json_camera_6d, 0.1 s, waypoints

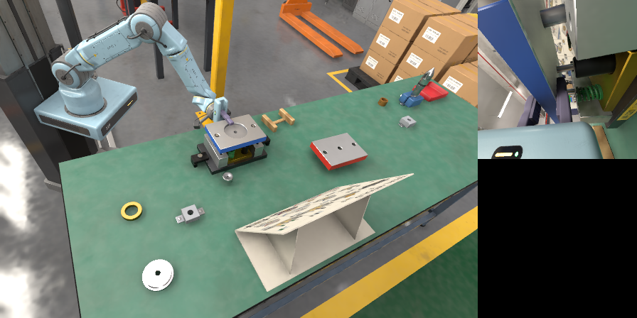R -34 -114 997, 54 66 -51, -12 67 73, 22. Camera 765, 13 -66 -74
{"arm": {"position": [-0.034, -0.114, 0.997], "rotation": [-0.830, 0.337, -0.444, -0.121, 0.669, 0.733], "gripper": 0.022}}

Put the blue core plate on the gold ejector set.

{"arm": {"position": [-0.034, -0.110, 1.002], "rotation": [-0.828, 0.342, -0.445, -0.112, 0.675, 0.729], "gripper": 0.010}}
